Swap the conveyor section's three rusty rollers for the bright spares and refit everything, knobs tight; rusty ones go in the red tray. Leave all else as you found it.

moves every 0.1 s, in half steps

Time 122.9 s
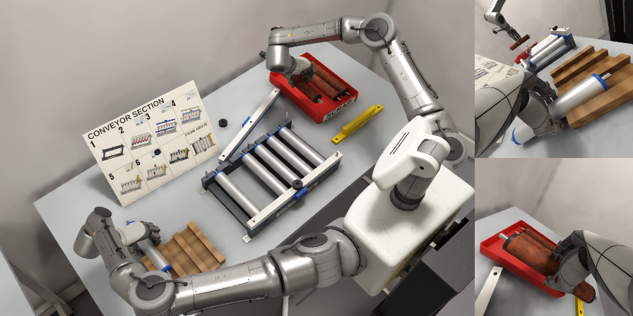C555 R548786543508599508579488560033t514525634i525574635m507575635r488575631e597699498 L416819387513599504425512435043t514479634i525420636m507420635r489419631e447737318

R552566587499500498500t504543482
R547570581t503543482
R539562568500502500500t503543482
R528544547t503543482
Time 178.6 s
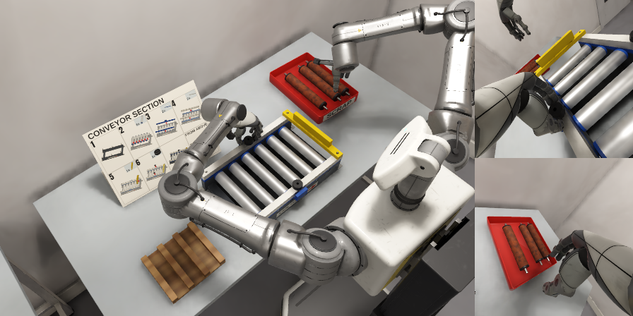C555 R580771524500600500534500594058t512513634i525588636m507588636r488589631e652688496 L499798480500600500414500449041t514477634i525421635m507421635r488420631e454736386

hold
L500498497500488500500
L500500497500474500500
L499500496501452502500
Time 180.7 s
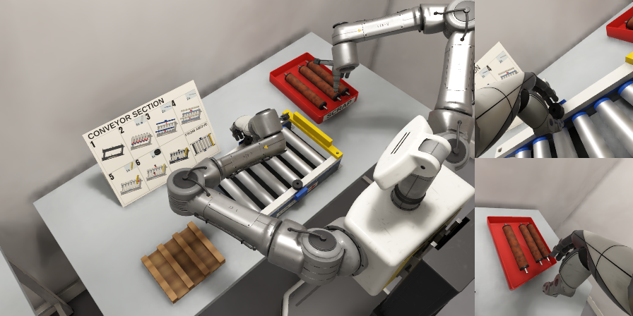C555 R580771524500600500534500594058t512513634i525588636m507588636r488589631e652688496 L499798480499600500565501424039t514477634i525422635m507421635r488421631e457742392

Lt501495500i500505500m500505500
Li500505500m500505500r500504500
Lt500501500i500505500m500505500r500504500
Lt500496499i500502499m499500500r500506500
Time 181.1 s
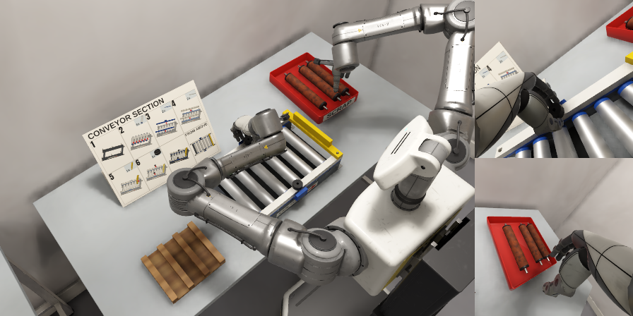C555 R580771524500600500534500594058t512513634i525588636m507588636r488589631e652688497 L499798480499600500565501424032t514475634i525427636m507426635r488426631e457742392

Lt502481495i499509497m500503498
Lt504465488i498516494m500507497
L499498496500502500500t505458483i498521493m500511496
L499496498500516500500t504460483
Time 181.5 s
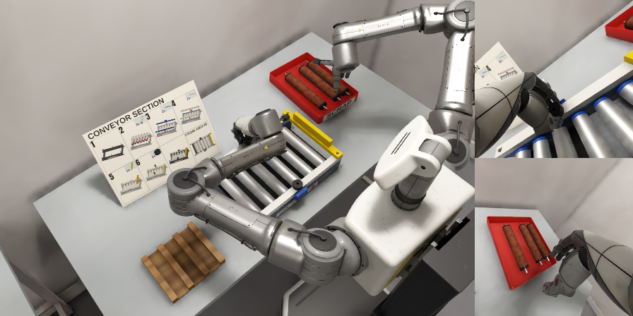C555 R580771524500600500534500594058t512513634i525588636m507588636r488589631e652688497 L499798480500600500563500422027t515471633i526428635m507427635r488430631e457743392

L497496500500534500500t504460483i497523492m499513496r500502500
L497498500500554500500t504464485i497521493m500512496
L496498498502570499500t503468488i497518494m500510497e474482452
L497498497502580499500t502472491i498514496m500508498
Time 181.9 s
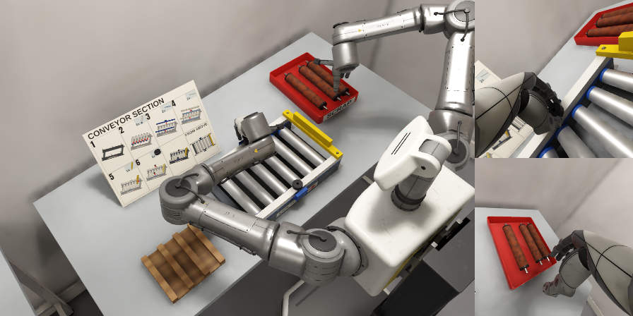C555 R580771524500600500534500594058t512513634i525588636m507588636r488589631e652688497 L499798480500600500533500406027t515472634i525429635m507427635r488432631e453740384

L497498497502582499500t502476493i498512497m500507498
L497498500500582500500t501479494i499511497m500506498
L497498500500580500500t501482495i499510497
L497498500502580499500t501483496m500504499
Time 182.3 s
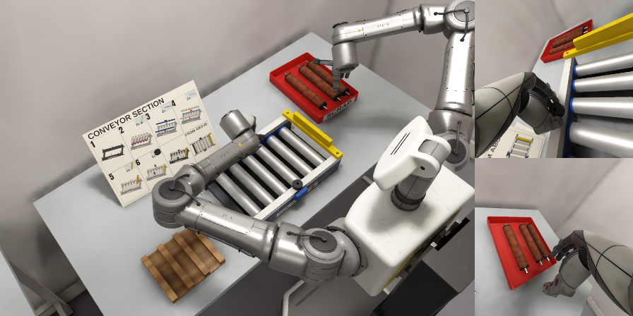C555 R580771524500600500534500594058t512513634i525588636m507588636r488589631e652688497 L499798480499600500475499403028t515472634i525427635m506428635r488432631e451733379

L499498498500582497500t501484496
L499498498500580500500t501479494i499513496m500504498
L503498500500580500500t501477493i499516495m500505498
L505496496499582498500t501476493i499518495m500505499
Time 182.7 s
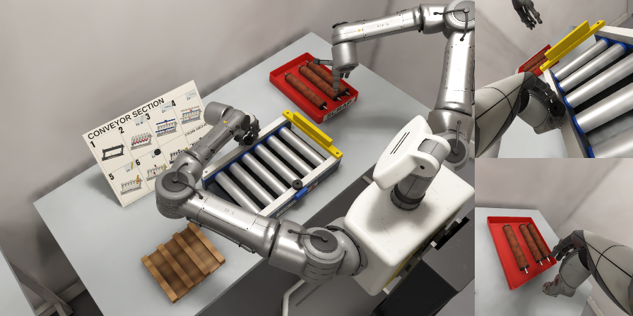C555 R580771524500600500534500594058t512513634i525588636m507588636r488589631e652688496 L498799481499600500421500439027t515471634i525426635m506430634r488432631e453730383

L506496495499582498500t501475492i498519495r500501500
L506496495499582498500t501475492
L503498495500582500500t501476492
L502498499498584501500t501478493i499516495e554516580
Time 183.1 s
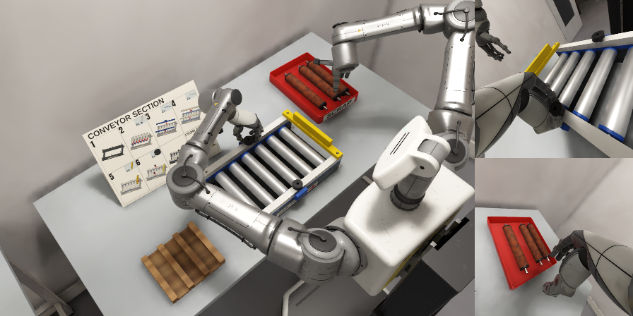C555 R580771524500600500534500594058t512513634i525588636m507588636r488589631e652688496 L499798481501600502400501493027t515470634i524426636m505429635r488433631e458738394

L503498497497582503500t500482495i500514496m501504498
L502498493497582503500t499484496i500513497m501502499
L501498492498582501500t499485496i500512497m501501499
L498498491497568503500t499486497i499513497e559498558
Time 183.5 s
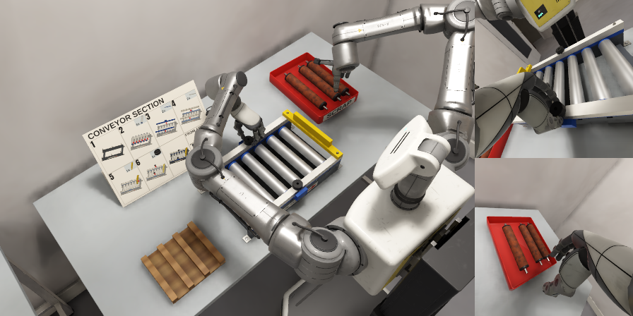C555 R580771524500600500534500594058t512513634i525588636m507588636r488589631e652688496 L499798481502600501410501543027t515471634i525427636m506430635r488433631e470740409

L498500494498550504500t499486497i499512497e548494546
L499500496498530504500t499485496
L500500497500514503500t499485496
Lt499485496i499510497
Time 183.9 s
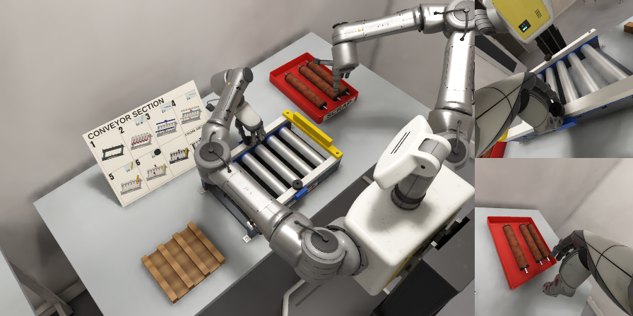C555 R580771524500600500534500594058t512513634i525588636m507588636r488589631e651687497 L499798480501600500423501564028t515472634i526427636m506428635r488433631e475739414

Lt499485496i498511497
Lt499484496m500504499
Lt499483496i498512497
Lt499486496i499510497m500503499
Lt500495499i500504499m500501500
Lt500501500i500499500m500499500
Lr500499500
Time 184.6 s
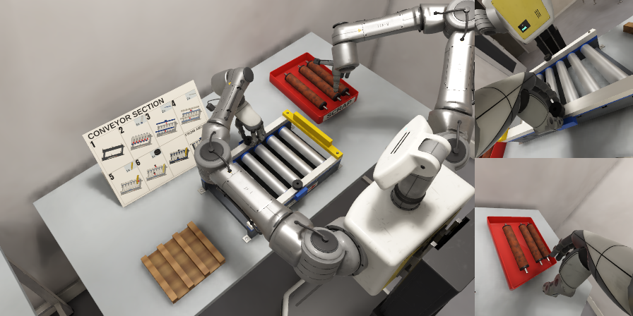C555 R580771524500600500534500594058t512513634i525588636m507588636r488589631e652687497 L499798480501600500423501564031t515473634i525426636m506427635r488433631e476739414

Li500499500m500499500r500498500
Lt500501500i500499500m500498500
L499498496t500502500i500498500m500497500r500497500
Lt499505500i499494500m500494500r500493500
Li499496500r500490500
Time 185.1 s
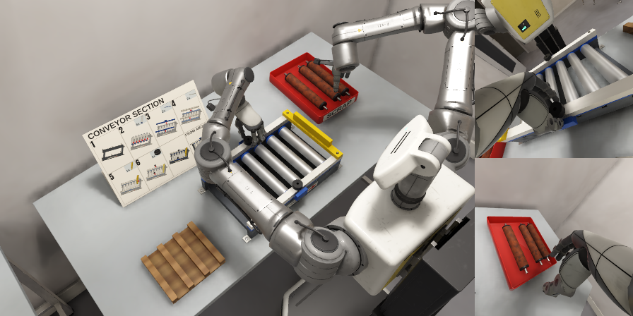C555 R580771524500600500534500594058t512513634i525588636m507588636r488589631e652687497 L499798480501600500423501564036t514476634i525423636m506424635r488429631e476739414

Lt500502500r500491500
L499498496500498500500
L499498496500488500500
L499498496500476500500
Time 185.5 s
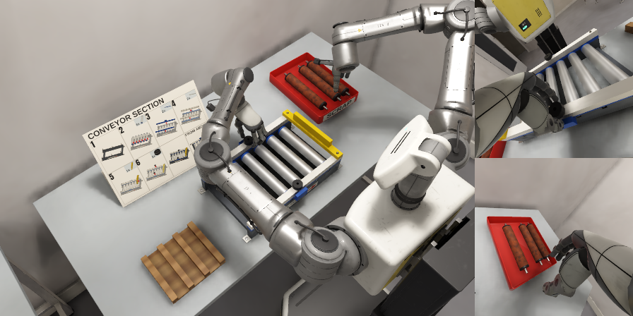C555 R580771524500600500534500594058t512513634i525588636m507588636r488589631e652687497 L499798480501600500422501563041t514478634i525420636m506421635r488420631e475739414

L499498496500452500500
L500498497500430500500e455504454
L499498496502418499500
L499498496502412499500e440490425
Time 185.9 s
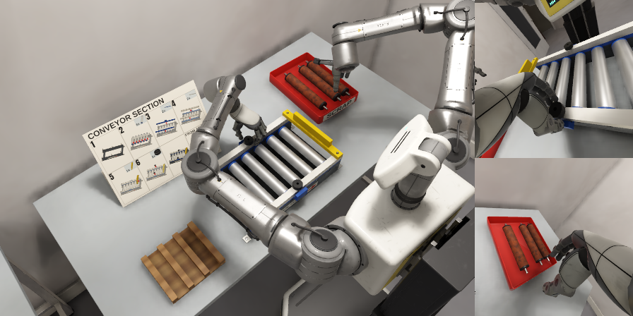C555 R580771524500600500534500594058t512513634i525588636m507588636r488589631e651687497 L499798480500600499402500520041t514478634i525420636m506421635r488420631e465739404

L499498496502408499500
L500496497502408499500
L500496497502408499500
L499498496503408500500e468456438
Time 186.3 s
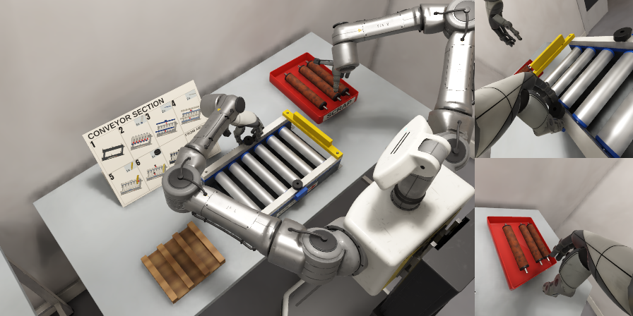C555 R580771524500600500534500594058t512513634i525588636m507588636r488589631e652687496 L499799480499600498411499454041t514478634i525420636m506421635r488420631e455734388

L499498496504414499500
L502496496504422499500
L505498496503438497500
L505498496504458499500
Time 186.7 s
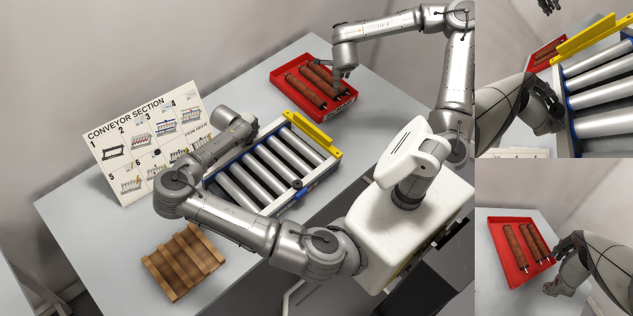C555 R580771524500600500534500594058t512513634i525588636m507588636r488589631e652687497 L499798480500600499450499414041t514478634i525420636m506421635r488420631e452726380

L503500497504478499500
hold
hold
L500498497500500500500
Lt500498500i500503500
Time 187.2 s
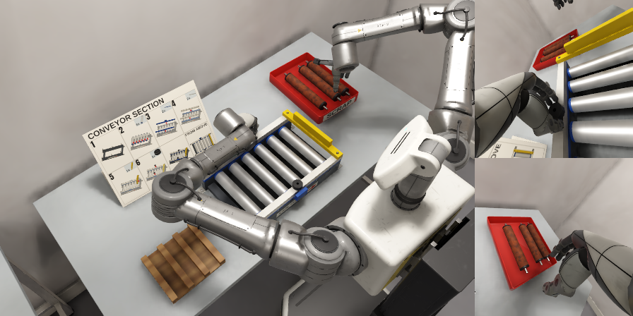C555 R580771524500600500534500594058t512513634i525588636m507588636r488589631e651687497 L499798480501600501458501409041t514478634i525420636m506421635r488420631e451727379

Lt501494500i500506499m501504500r500504500
Li500506499
Lt501495500i500506500m500504500r500504500
Lt500501499m500504500r500504500
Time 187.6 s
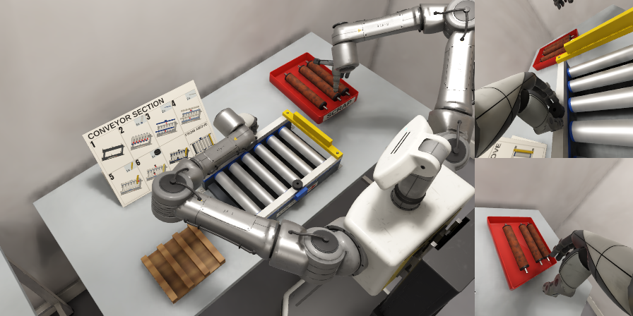C555 R580771524500600500534500594058t512513634i525588636m507588636r488589631e652687497 L499798480501600500458501409033t514474635i525426635m507424635r488424631e451727379

Li500499500m500504500r500504500
Lt500495499i500503499m500500501r500505500
L500498497t502477495i499511497m500503499r500505500
Lt504463488i498520494m500507497
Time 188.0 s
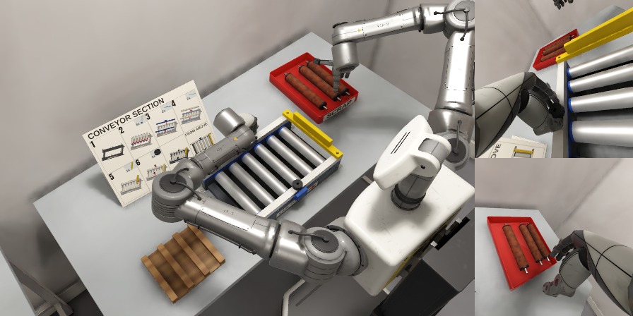C555 R580771524500600500534500594058t512513634i525588636m507588636r488589631e652687497 L499798480500600500458501409030t515473634i525428635m507427635r488430631e451727379

Lt503467489
L502498499500502500500t503467488i498521493m499508497r500502500
L503498500500516500500t503467488i498522493
L502498499500534500500t503469488i498520493
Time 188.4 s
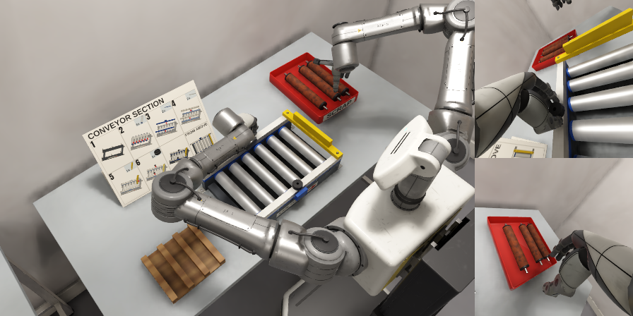C555 R580771524500600500534500594058t512513634i525588636m507588636r488589631e651687497 L499798480501600500454501411027t515471634i525428635m506428635r488432631e451726379

L500498500500552503500t502473491i498517495m500506498
L500498500500568503500t501477493i498515496m501504499
L503498500500578500500t501482495i498514497m501503499
L503498500499584498500t500484496i498513497m501502499
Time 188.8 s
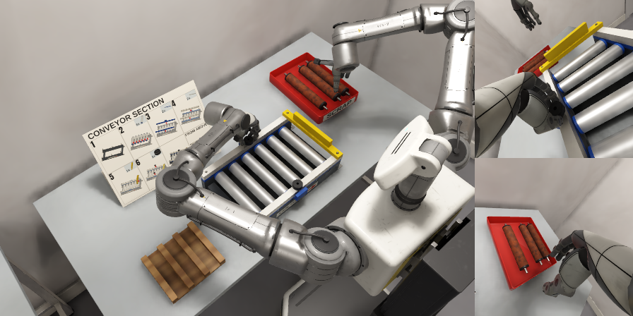C555 R580771524500600500534500594058t512513634i525588636m507588636r488589631e651687497 L498798480499600500425500434027t515470634i525426636m506428635r488433631e453729385

L505498496499584498500t500487497i499512497
L505498493499584498500t500488497i499512497m501500500e542532571
L505500493497584500500t500487497i499514496
L503498497498584501500t500485496i499515496m500502500
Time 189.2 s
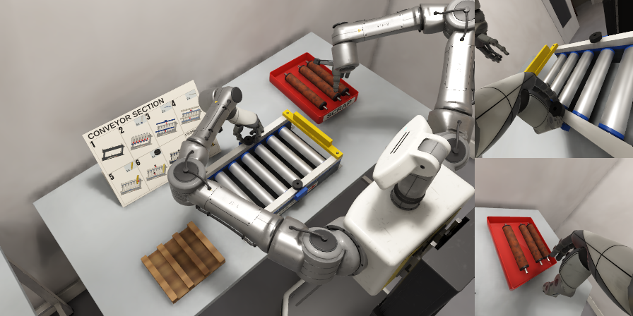C555 R580771524500600500534500594058t512513634i525588636m507588636r488589631e652687496 L499798480501600501400501496029t515471634i525426636m507427635r488433631e461736397

L502498496498582501500t500482495i499515496m500504499
L500500497498582501500t500481495e568508579
L502500499498572501500t500482495
L503498500500556503500t500482495
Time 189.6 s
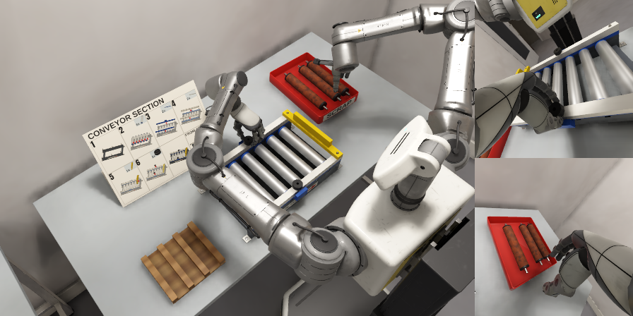C555 R580771524500600500534500594058t512513634i525588636m507588636r488589631e652688496 L499798480502600500414501551028t515471634i525427636m506427635r488433631e472739411

L500498497500534503500t500483495i499514496m500503499
L499498496500516503500t500483495m500502499
Lt500484496
Lt500484496
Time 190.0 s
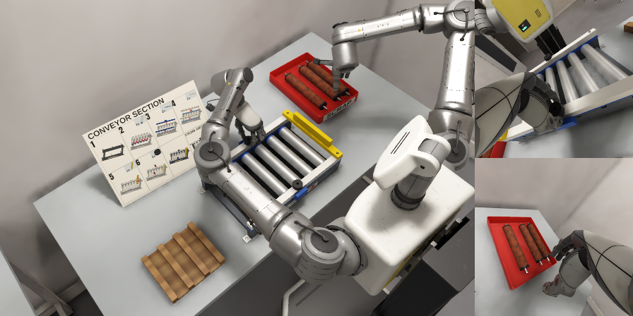C555 R580771524500600500534500594058t512513634i525588636m507588636r488589631e652687496 L499798480501600500423501563028t515471634i526427636m506427635r488433631e475739414

Lt500483495
Lt500483495i498514496
Lt500484496i498513496
Lt500493499i499506499m500501500
Lt500501500i501500500m500499500
Li500499500r500499500
Lm500499500
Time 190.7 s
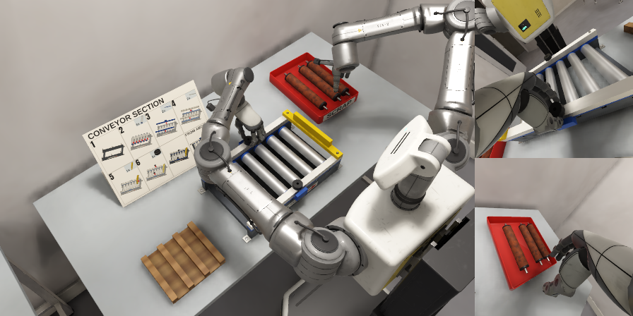C555 R580771524500600500534500594058t512513634i525588636m507588636r488589631e652688496 L499798480500600500423500563031t515473634i526426636m506426635r488433631e475739414

Lt500500499i500499500m500499500r500498500
Lt500501500i500498500m500498500r500497500
Lt499505500i500494500m500494500r500493500
Lt499509500i499491499m500491500r500488500
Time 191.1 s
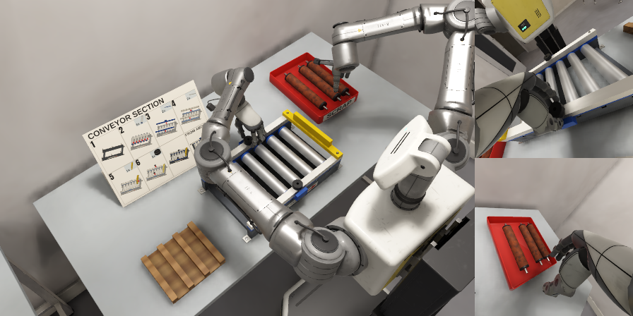C555 R580771524500600500534500594058t512513634i525588636m507588636r488589631e652688496 L499798480500600500423500564038t514476634i526421636m506422635r488427631e475739414

Lt498510500i499490499m500489500r500487500
Lt499509500i499492499m500491500r500486500
Li500495500
hold
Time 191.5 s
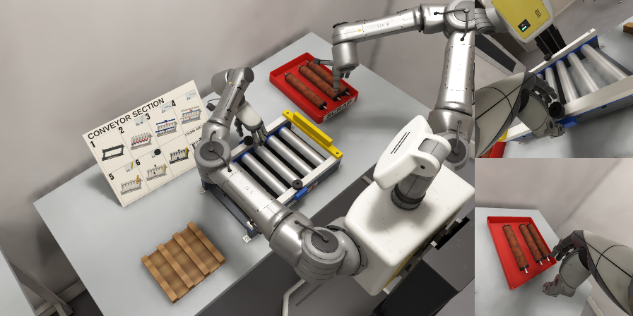C555 R580771524500600500534500594058t512513634i525588636m507588636r488589631e652688496 L499798480500600500423500564058t513486634i525412635m506412635r488412631e475739414

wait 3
L500496497
L500486497
L499470496
L497458487500486500500e486474488
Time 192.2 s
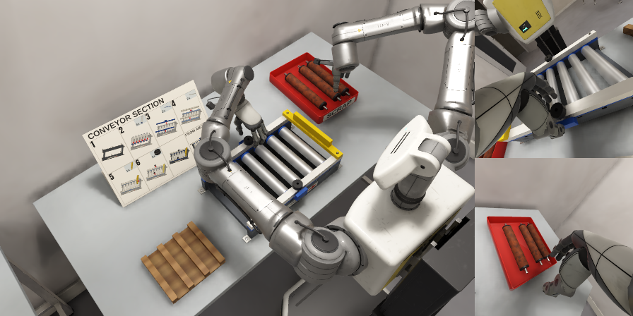C555 R580771524500600500534500594058t512513634i525588636m507588636r488589631e652688496 L499795480500600500423500564059t513486634i525411635m506411635r488411631e475737414

L494454474500464500500e459472461
L487456459500440500500e433476426
L483462447502422499500e417474397
L481466441500412497500
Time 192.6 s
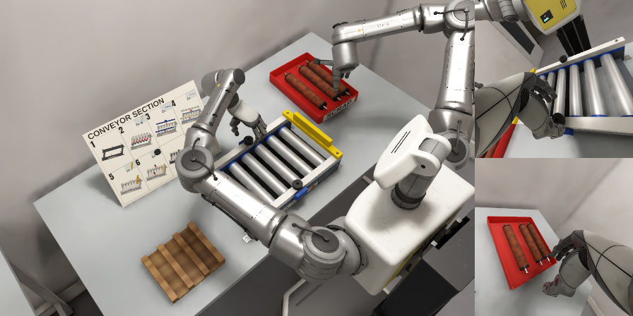C555 R580771524500600500534500594058t512513634i525588636m507588636r488589631e652687497 L497787473499600500404499529059t513486634i525411635m506411635r488411631e462730399

L482464440500410497500
L482466443500410497500e443462371
L484466441502410496500e457450373
L484466441502410496500
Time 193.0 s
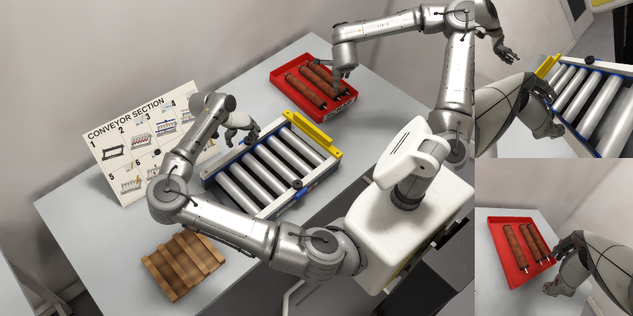C555 R580771524500600500534500594058t512513634i525588636m507588636r488589631e652688496 L493780462499600500407499464059t513486634i525411635m506411635r488411631e449721371

L482466443502410499500
L483468444502414499500
L487468446502418499500
L492474455502434499500
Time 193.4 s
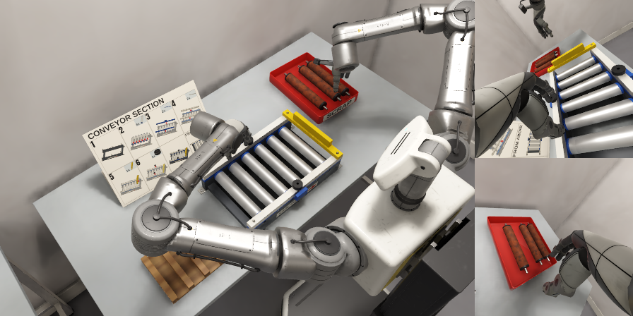C555 R580771524500600500534500594058t512513634i525588636m507588636r488589631e652687497 L489773450499600500447499415059t513486634i525411635m506411635r488411631e447709347

L495482471502456499500
L497492484502478499500e503492482
L499498493500492500500
L500498497500498500500
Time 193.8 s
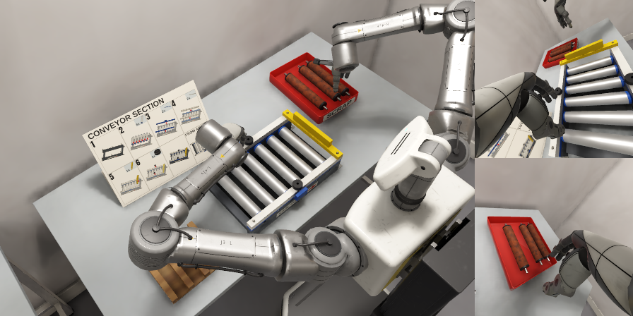C555 R580771524500600500534500594058t512513634i525588636m507588636r488589631e651688497 L488771446500600500466500406059t513486634i525411635m506411635r488411631e448707340

hold
hold
L506506511500488500500t500498500i500501500r500501500
L510516525500474500500t501494500i500504500m500504500r500504500
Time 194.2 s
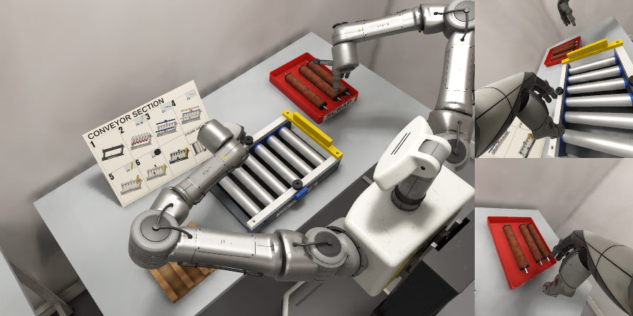C555 R580771524500600500534500594058t512513634i525588636m507588636r488589631e651687497 L488771447500600500469500405059t513486634i525411635m506411635r488411631e448707341

L517530550498456501500t501494500i500505500m500505500r500505500
L524542571498438501500t501495500i500505500r500505500
L530550586500424500500t501496500i500505500m500505500r500505500
L534554591503418500500i500505500m500505500r500505500
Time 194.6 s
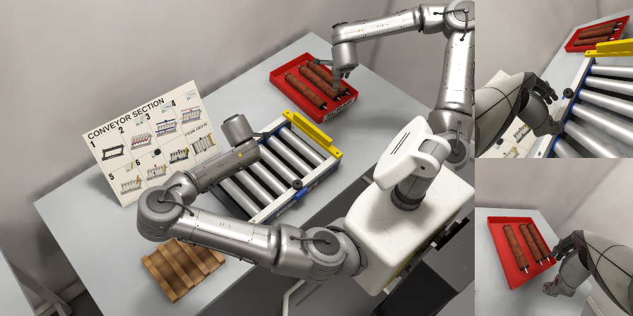C555 R580771524500600500534500594058t512513634i525588636m507588636r488589631e651688497 L493781463501600499519498402045t514479634i525418635m506418635r488418631e448715361

L534552588504418502500t500496500i500503500m500501500r500503500
L531546580503426503500t501484497i499509499m500504499e551538644
L524534558503446503500t500499500i500501500m500501500
L515520534501466502500t499504500i500499500
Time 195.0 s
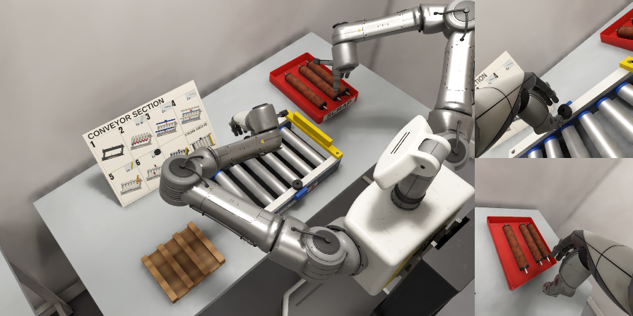C555 R580771524500600500534500594058t512513634i525588636m507588636r488589631e652688496 L499790478501600500561499421033t515472633i525424635m506421635r488420631e456723388

L507510515501482502500
hold
L499500498
hold
hold
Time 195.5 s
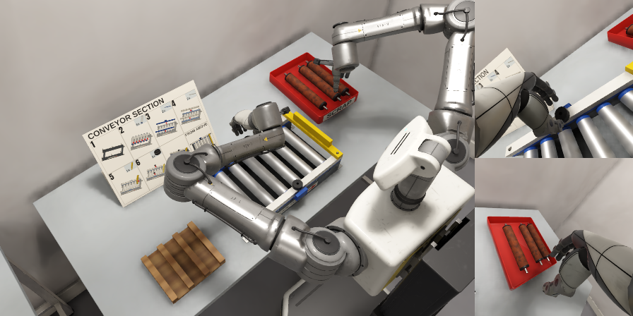C555 R580771524500600500534500594058t512513634i525588636m507588636r488589631e652688496 L499791480500600500565500424041t514478634i525421635m506421635r488420631e458725392

hold
L500512497
L500526497
L497534497
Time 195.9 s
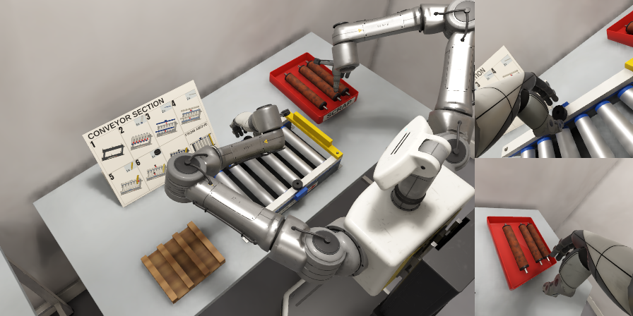C555 R580771524500600500534500594058t512513634i525588636m507588636r488589631e652688496 L499795480500600500565500424041t514478634i525421635m506421635r488420631e458727393

L497530497
L500518497
L502504496500502500500
L500498497
